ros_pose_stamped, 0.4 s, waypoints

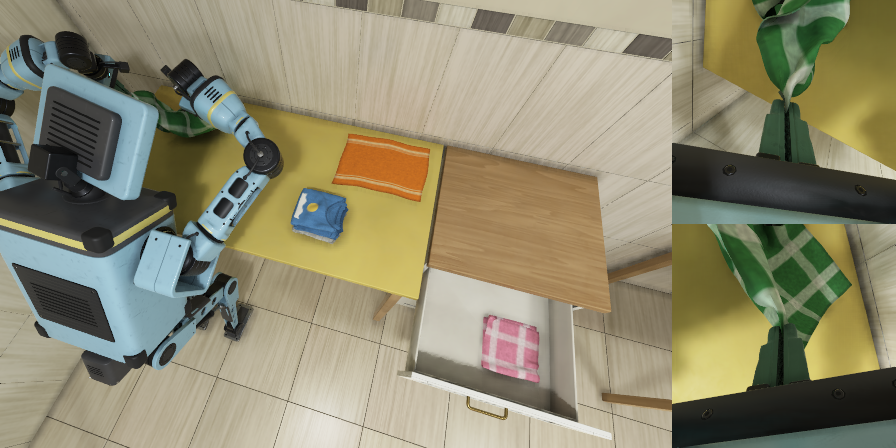R 578 -44 1040, 32 36 -88, 95 -9 31, 2. L 548 222 1062, 30 15 -94, -94 -13 -32, 2. Base. Camera -57 -712 1787, 41 12 -90, 28 -96 -1
right_pose: {position: {x: 0.5776, y: -0.0439, z: 1.0395}, orientation: {x: -0.696, y: -0.674, z: -0.247, w: 0.018}}
right_gripper: {position: 0.0024}
left_pose: {position: {x: 0.5485, y: 0.2223, z: 1.0618}, orientation: {x: -0.747, y: 0.642, z: -0.067, w: 0.158}}
left_gripper: {position: 0.0023}
base: {forward: 0.0000, left: 0.0000, turn_left: 0.000}

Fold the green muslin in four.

right_pose: {position: {x: 0.5742, y: -0.0879, z: 1.0851}, orientation: {x: -0.687, y: -0.672, z: -0.274, w: -0.020}}
right_gripper: {position: 0.0000}
left_pose: {position: {x: 0.5564, y: 0.1949, z: 1.0993}, orientation: {x: -0.721, y: 0.657, z: -0.088, w: 0.200}}
left_gripper: {position: 0.0000}
base: {forward: -0.0001, left: -0.0001, turn_left: 0.000}
